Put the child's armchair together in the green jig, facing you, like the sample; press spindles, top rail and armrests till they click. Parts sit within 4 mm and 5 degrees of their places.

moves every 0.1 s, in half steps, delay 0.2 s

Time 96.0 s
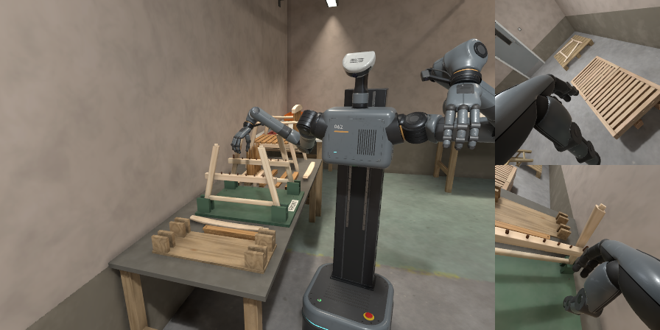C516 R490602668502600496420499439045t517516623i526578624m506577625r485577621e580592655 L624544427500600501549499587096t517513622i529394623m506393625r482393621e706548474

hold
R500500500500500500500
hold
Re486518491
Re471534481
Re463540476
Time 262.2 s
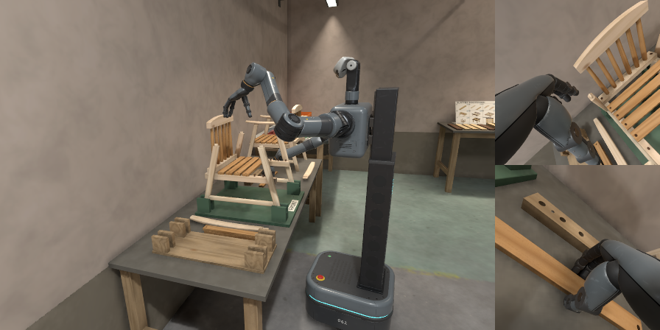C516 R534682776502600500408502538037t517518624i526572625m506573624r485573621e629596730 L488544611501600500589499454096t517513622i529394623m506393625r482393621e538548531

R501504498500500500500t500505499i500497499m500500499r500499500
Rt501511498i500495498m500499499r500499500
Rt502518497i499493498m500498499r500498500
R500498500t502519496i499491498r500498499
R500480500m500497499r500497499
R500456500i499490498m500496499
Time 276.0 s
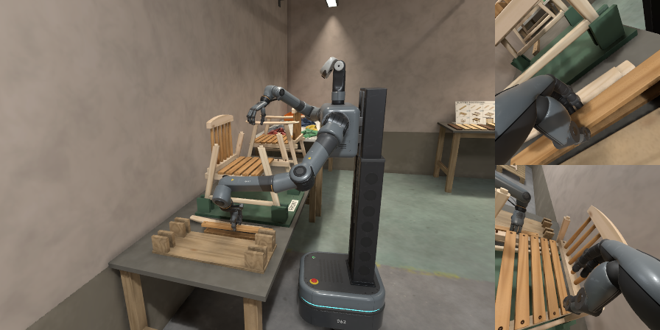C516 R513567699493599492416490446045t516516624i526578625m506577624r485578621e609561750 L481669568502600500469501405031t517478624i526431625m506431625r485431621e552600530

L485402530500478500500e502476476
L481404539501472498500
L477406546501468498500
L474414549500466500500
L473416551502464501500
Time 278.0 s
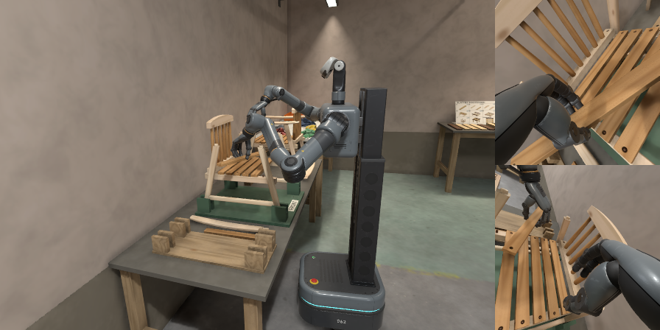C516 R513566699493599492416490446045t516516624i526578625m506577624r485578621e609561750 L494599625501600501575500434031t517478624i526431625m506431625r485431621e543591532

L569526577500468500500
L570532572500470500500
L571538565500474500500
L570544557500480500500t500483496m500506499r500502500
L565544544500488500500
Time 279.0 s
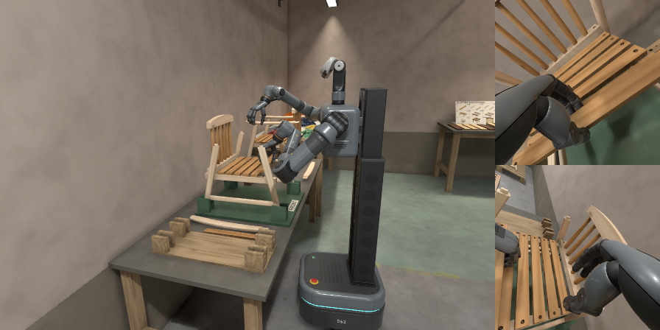C516 R513566699493599492416490446045t516516624i526578625m506577624r485578621e609561750 L527615655499600501595501468031t516478624i526431625m506431625r485430621e539603563

hold
L503502500500502497500
L506506500500506497500
L513508498
L518508494
L515512494
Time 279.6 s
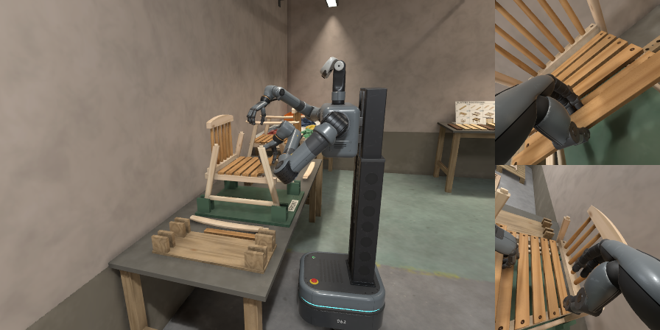C516 R513567699493599492416490446045t516516624i526578625m506577624r485578621e609561750 L527616655501600501594499466031t516478624i526431625m506431625r485430621e540603563

L508518496
L504512498
hold
hold
hold
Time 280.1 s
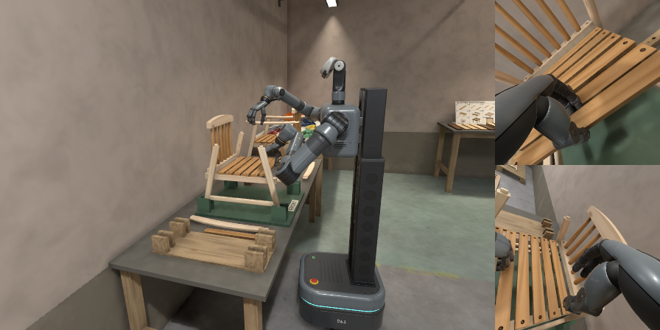C516 R513566699493599492416490446045t516516624i526578625m506577624r485578621e609561750 L530619654501600501594499465031t516478624i526431625m506431625r485430621e541605561

L500500500t501491498i500504499m500503499r500501500
Lt501500500i500501500m500501500r500501500
Lt500501500i500499500m500499500r500499500
Lt500501500i500498500m500498500r500498500
Lt500501500i500497500m500497500r500497500
Lt500502500i500497500m500496500r500496500
Lt500505500i501493500m500490500r499493500
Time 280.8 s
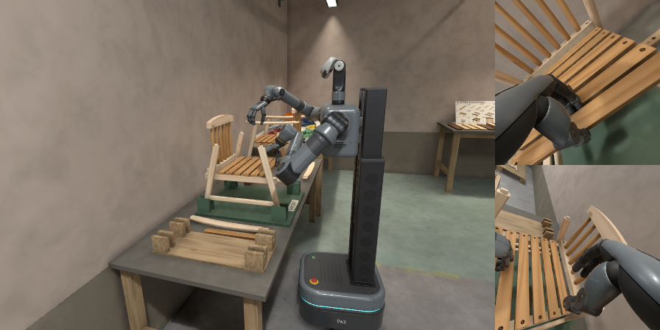C516 R513566699493599492416490446045t516516624i526578625m506577624r485578621e609561750 L531619654501600501594499465034t516481624i526430625m506430625r485430621e541605561

Lt500504500i501492500m500490500
Lt500502500i501492500m500489500
Li501493500m500491500
Li501493500r500500499
hold
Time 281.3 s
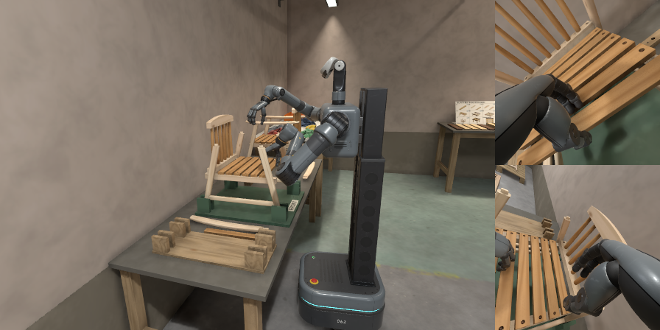C516 R514566699493599492416490446045t516516624i526578625m506577624r485578621e609561750 L531619654501600501594499465044t516484624i526425624m506424624r485422622e541605561

Li501493501
Lm500495502
L494494500i501493501m500496502
L493478499i501492501
L486470491i500496500m500500501
L477472481500498500500i500503500m500504500e490488487
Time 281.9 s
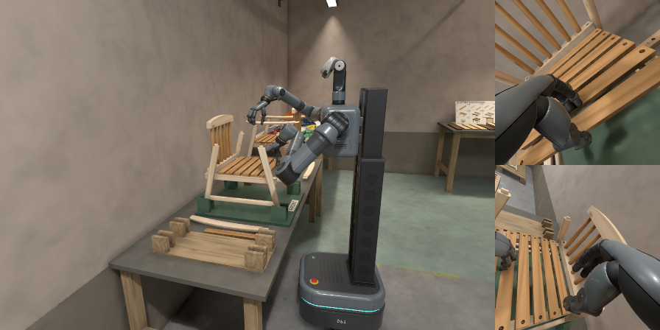C516 R513566699493599492416490446045t516516624i526578625m506577624r485578621e609561750 L531618654501600501594499465049t516484624i527419625m506418625r485422621e541605561

L463476466500494500500i500505500e492486472
L449478455500492500500m500504499
L436478446500492500500
L427478438500492500500i500501500
L424478435500490500500
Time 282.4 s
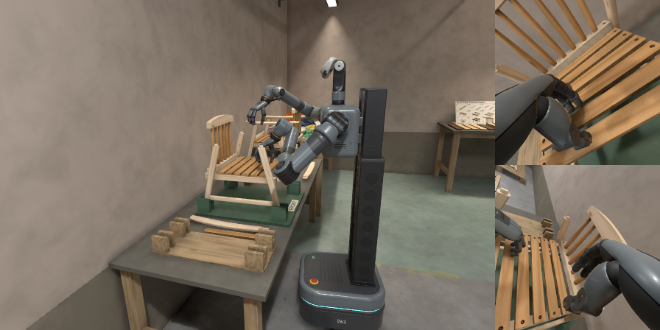C516 R513566699493599492416490446045t516516624i526578625m506577624r485578621e609561750 L521611646501600501595499469046t516484624i526422625m506422625r485422621e539602557

L421478433500490500500
L421476433499490502500
L422478434499488502500e501476459
L422478434500488500500
L422476434502488501500
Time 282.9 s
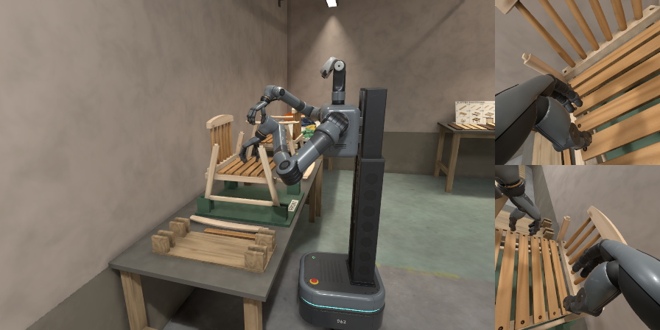C516 R513566699493599492416490446045t516516624i526578625m506577624r485578621e609561750 L500605628501600501598499478046t516484624i526422625m506423624r485422621e541598544

L422478434500486503500
L425482437499486502500
L434484444500488500500
L445488454500488500500
L465492467499492502500
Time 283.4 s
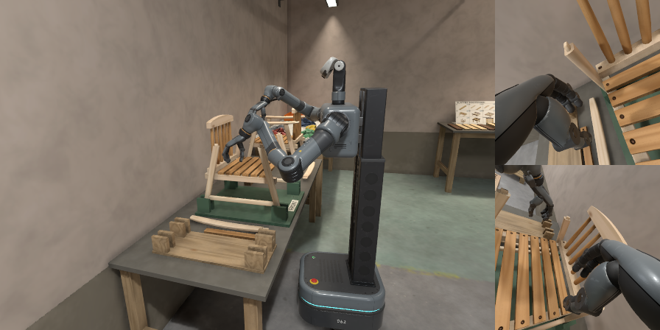C516 R513566699493599492416490446045t516516624i526578625m506577624r485578621e609561750 L479600611501600501599499490046t516484624i526422625m506423624r485422621e541592536

L484496484
hold
hold
hold
hold
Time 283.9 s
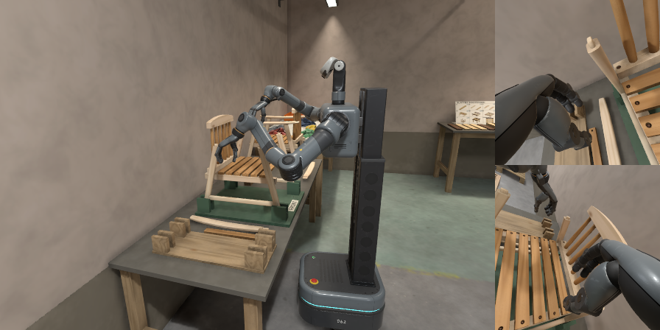C516 R513566699493599492416490446045t516516624i526578625m506577624r485578621e609561750 L472598605501600500600499494046t516484624i526422625m506423624r485422621e540590535

Le498490493
L499500502e494466476
L499498502e491438461
Le492422457
Le494422464
Le496424471
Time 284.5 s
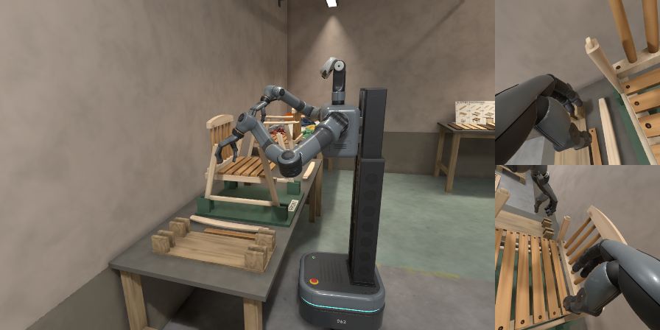C516 R513566699493599492416490446045t516516624i526578625m506577624r485578621e609561750 L472599606500600500600500494046t516484624i526422625m506423624r485422621e539583530

L500498500e498422475
Le498420480
Le502428486
Le501446493
hold
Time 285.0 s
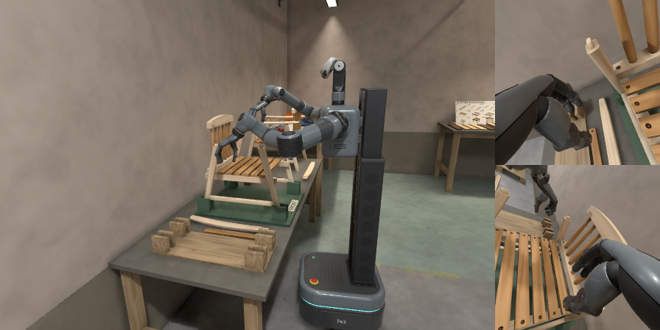C516 R513567699493599492416490446045t516516624i526578625m506577624r485578621e609561750 L472599606501600500600499494046t516484624i526422625m506423624r485422621e538562523

hold
L500498500
hold
hold
B500500507
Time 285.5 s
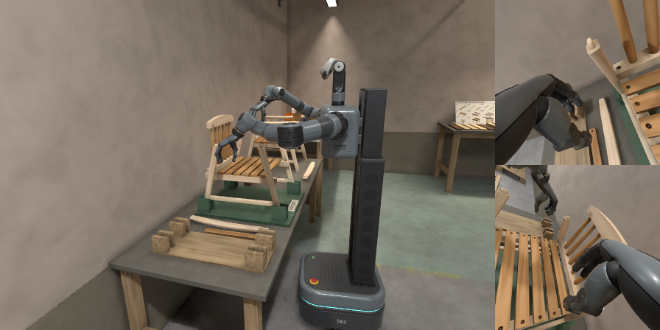C516 R513566699493599492416490446045t516516624i526578625m506577624r485578621e609561750 L472599605501600500600499494046t516484624i526422625m506423624r485422621e538555522

B500500521
L500500497 B500500539
R498500496 L500500494502498501500 B500500554
R498498493 B500500564
R500498494 L501500496 B500500569
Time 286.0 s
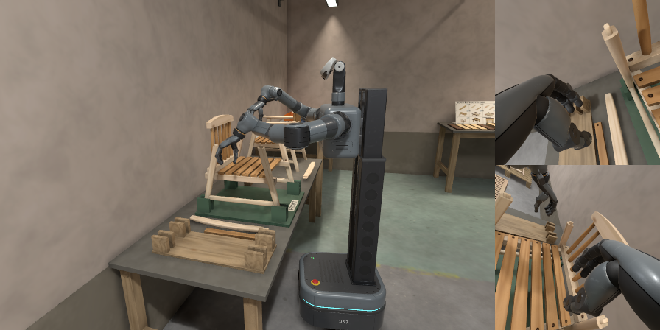C516 R508567691494599492421490440045t516516624i526578625m506577624r485578621e602561749 L474598594501600500600499502046t516484624i526422625m506423624r485422621e543555517

B500500568
B500500563
B500500553
B500500540
R500500503 L499500502 B500500523
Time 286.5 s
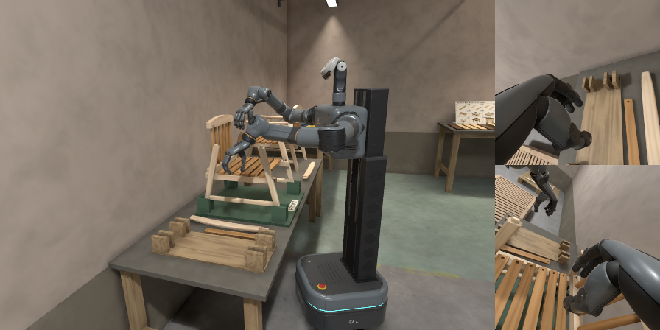C516 R494566660496599491438490422045t516516624i526578625m506577624r485578621e571561740 L484599558500600501596500527046t516484624i526422625m506423624r485422621e571555500

hold
R500500506 L498498506
hold
hold
hold
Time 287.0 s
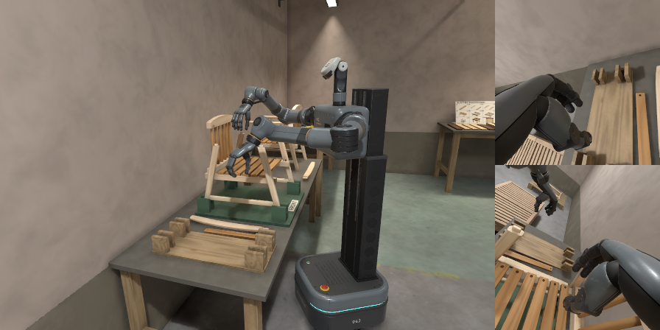C516 R492566652496599490442490419045t516516624i526578625m506577624r485578621e561561735 L488598550500600501595500532046t516484624i526422625m506423624r485422621e581555496

hold
hold
hold
L496520505500492500500
L494544508500484500500
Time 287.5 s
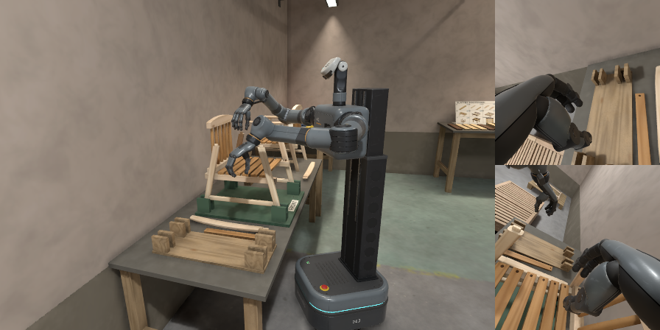C516 R492566653496599490442490419045t516516624i526578625m506577624r485578621e562561735 L488598550500600501595500532046t516484624i526422625m506423624r485422621e580555497

L491568511500476500500
L486582514500472500500
L486594517500468500500
L486598517500464503500e462552536
L486600517500464503500
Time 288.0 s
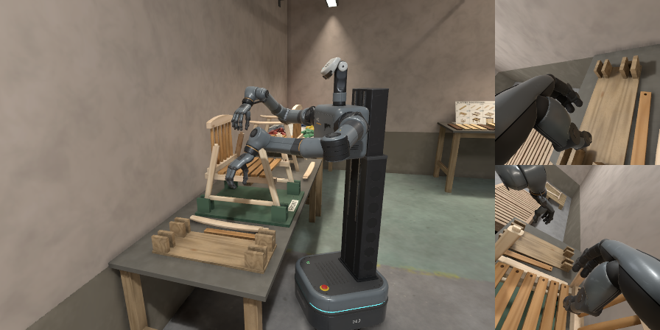C516 R492566652496599490442490419045t516516624i526578625m506577624r485578621e562561735 L485614553500600501587499550046t516484624i526422625m506423624r485422621e575563500

L485598518499464502500
L486602520500464500500
L489602519500464500500
L490600521500466500500e472550560
L491600523500466503500e473548566
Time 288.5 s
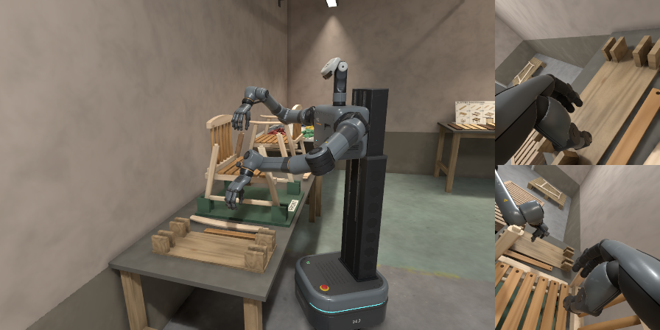C516 R492566652496599490442490419045t516516624i526578625m506577624r485578621e562561735 L482641558499600501565500576046t516484624i526422625m506423624r485422621e565578512

L494594526500466503500e479550571
L501590530500468500500e483548572
L505574531500472500500e489536566
L506556526499478502500
L504530517
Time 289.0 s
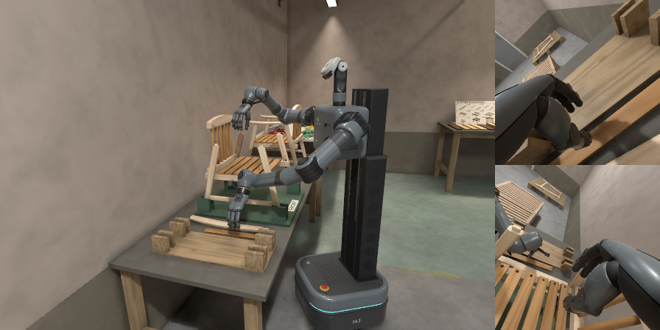C516 R492566652496599490442490419045t516516624i526578625m506577624r485578621e562561735 L480667565499600500538500592046t516484624i526422625m506423624r485422621e559592531

L503510505
L500500500502500501500
hold
L500502500
L506516502500500497500
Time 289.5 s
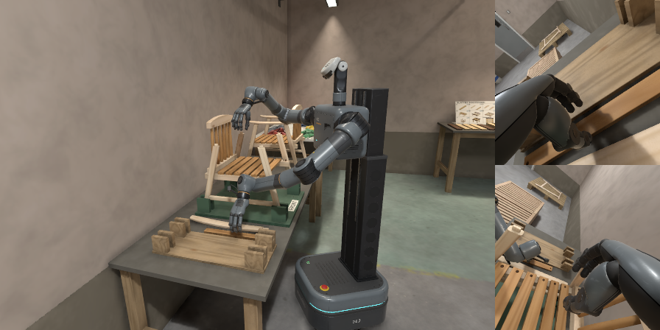C516 R492566652496599490442490419045t516516624i526578625m506577624r485578621e562561735 L481673568498600500531500595046t516484624i526422625m506423624r485422621e558596538

L509532505500498497500
L507540504
L503538503
L503524500
hold
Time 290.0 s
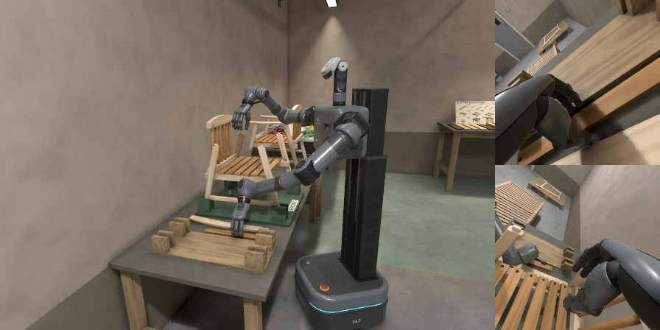C516 R492566652496599490442490419045t516516624i526578625m506577624r485578621e562561735 L482679569500600500530500595046t516484624i526422625m506423624r485422621e559598541

L501508498501500498500t501500500m500498501
hold
Lm500497501
Lt500497500i500503500m500501501r500502500
Lt500495500i499506500m500503501r500504500
Lm500504501r500504500
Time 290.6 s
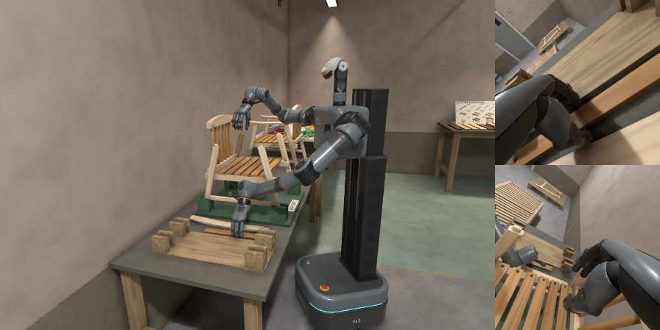C516 R492566653496599490442490419045t516516624i526578625m506577624r485578621e562561735 L483681569499600500530501595043t517484624i526423625m506424624r485422621e559599543

Lt500495500i499506500m500499501r500504500
Lt500496500i499506500m500498500r500504500
Lt499500500i500502500m500501500r500505500
Lt500495499i500504499m500502500r501508500
Lt501488497i499507498m500504499
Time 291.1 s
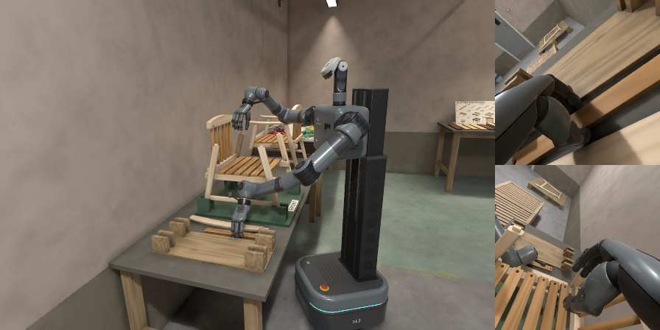C516 R492566653496599490442490419045t516516624i526578625m506577624r485578621e562561735 L482681569500600500530500595034t517479624i526430625m506428624r485428621e559599543

L501498498t502483496i499509497m500504499r500501500
L501480498i499508498r500502500
L498456499t501483497i499509498m500504500r500502499
L492430501m500504499e490472471
L486414498500502500500r500503499e486464470
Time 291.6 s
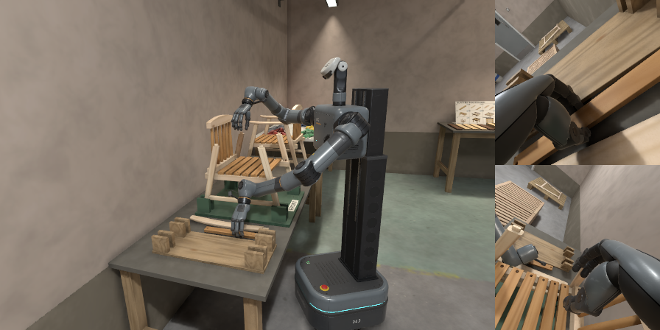C516 R492567652496599490442490419045t516516624i526578625m506577624r485578621e562561735 L483678569500600500530500595031t517478623i526431625m506430624r485430621e559599542

R502500501 L480402496500504500500e486462473
L477398493500504500500e488462474
L475396492500506500500e485458477
L479398488500508500500e487458476
L484396481500510500500e493456468
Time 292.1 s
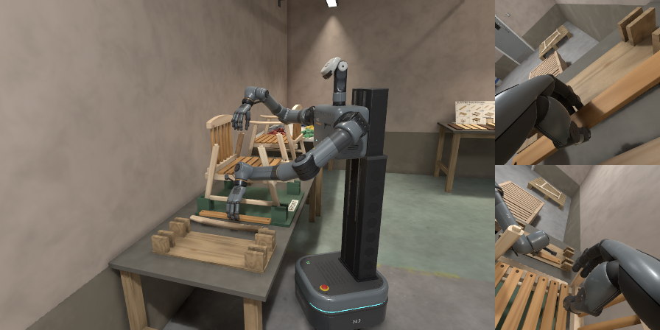C516 R492567653496599490442490419045t516516624i526578625m506577624r485578621e562561735 L478654567499600500533500594031t517478624i526431625m506430624r485430621e556590534

L495398478498512499500e500458463
L506398471498516499500e509458452
L518402466500518500500e519458443
R501498498 L532408462500522500500
L542412460501524498500
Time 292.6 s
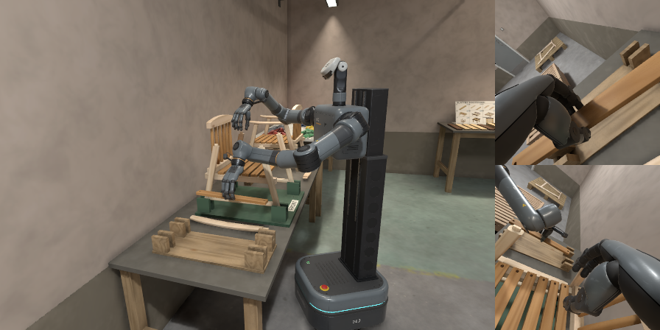C516 R492567653496599490442490419045t516516624i526578625m506577624r485578621e562561735 L476627561499600500544501590031t517478624i526431625m506430624r485430621e555579525

L545414459501524498500
R500500500 L542412462500522500500
L538408467500522500500e544452451
L533406473498520499500
R502500501 L529400478498520499500
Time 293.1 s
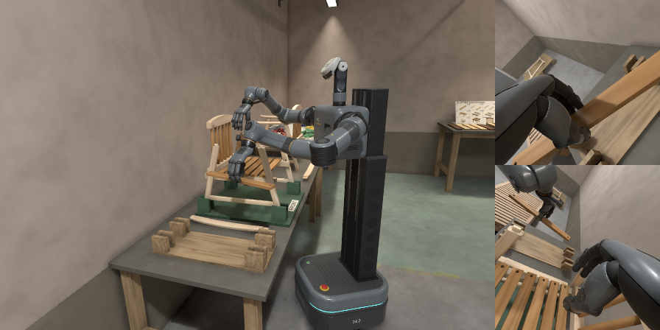C516 R492566652496599490442490419045t516516624i526578625m506577624r485578621e562561735 L487603551499600500562500578031t517478624i526431625m506430624r485430621e566569508

L527400481501520498500
L527404481501516498500e531440476
L525408482500514500500e534430479
L523420485500512500500
L517438489500508500500
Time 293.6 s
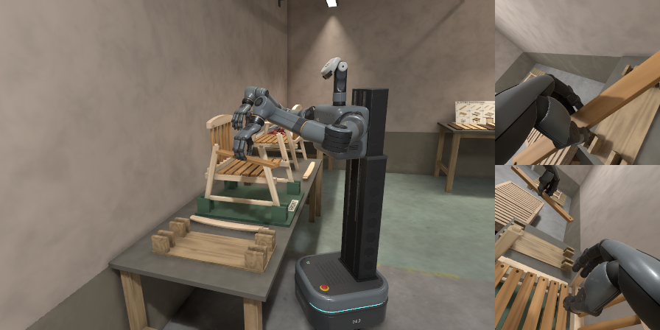C516 R492567653496599490442490419045t516516624i526578625m506577624r485578621e562561735 L494577545499600500575500566031t517478624i526431625m506430624r485430621e575555499

L511468493501504498500
R498500499
L500498500
hold
hold
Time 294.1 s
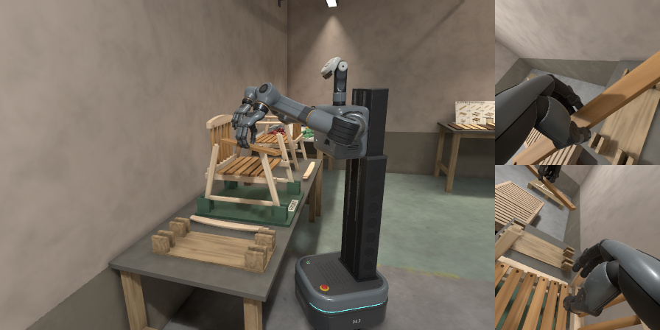C516 R492566652496599490442490419045t516516624i526578625m506577624r485578621e562561735 L497566543500600501578500562031t517478624i526431625m506430624r485430621e580548497

hold
B496500496
B484500485
B469501469
R510494506 L509492505 B456502455
L514490509 B448503449
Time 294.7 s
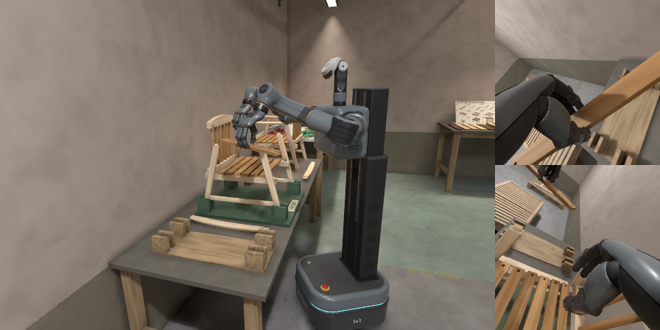C516 R493567654497600491441491420045t516516624i526578625m506577624r485578621e566561736 L498567544500600501579499561031t517478624i526431625m506430624r485430621e581548498

R510496506 B448502452
B454502458
L495504493500500500500 B466501470
B481501484
R493504496 L493504496 B495500492
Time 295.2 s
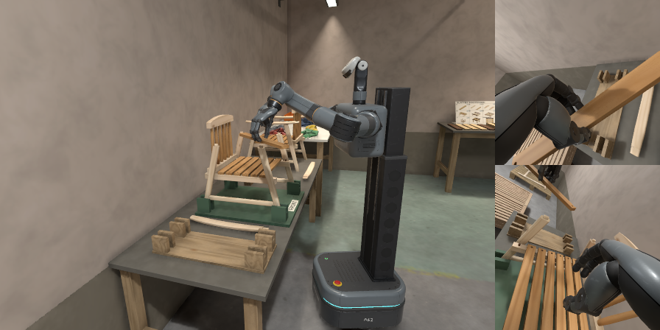C516 R529566680494599491428489431045t516516624i526578625m506577624r485578621e613561747 L514565571499600501588500547031t517478624i526431625m506430624r485430621e585548510

R490504497 B501500481
R493502499 L493502499 B502500464
L500498506 B501500456
B500500464
B499500483
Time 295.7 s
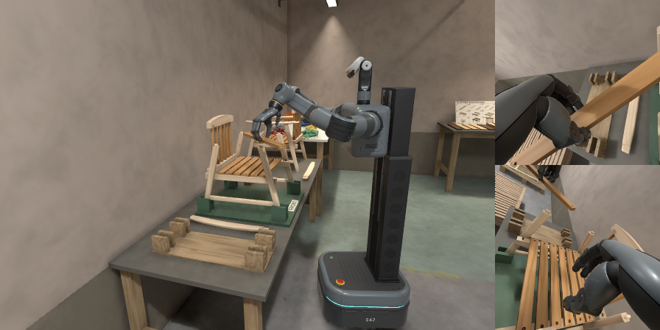C516 R537567688494600492423491437045t516516624i526578625m506578624r485578621e627561750 L513567580500600501592499539031t517478624i526431625m506430624r485430621e581548516

R500500494 L499498492
R495500490 L496502489
hold
hold
R503500505 L503496505
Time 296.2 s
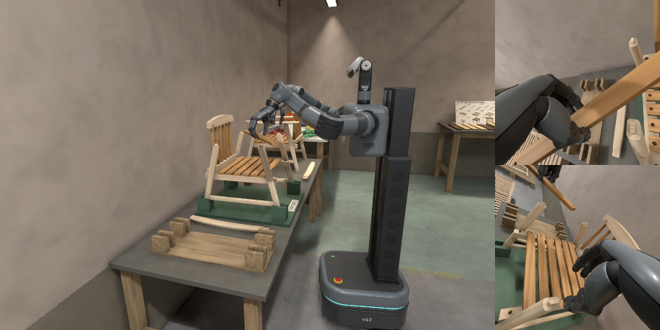C516 R542566696493599492419490442045t516516624i526578625m506577624r485578621e636561752 L512566591500600501594500533031t517478624i526431625m506430624r485430621e575548521

hold
hold
hold
hold
L511502517500504500500
